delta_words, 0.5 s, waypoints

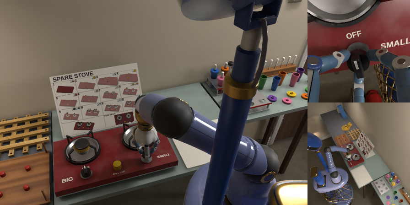R -35 850 725, 0 100 -2, 90 -1 -44, 32, tips 0 -24 146, 20 11 146, -21 12 146. Base. Camera 948, -1 63 78, 100 1 0

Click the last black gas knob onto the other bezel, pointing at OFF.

R down 21 near 1 tipaway 0 close 16t500508497i491495496m508495496 B500500500
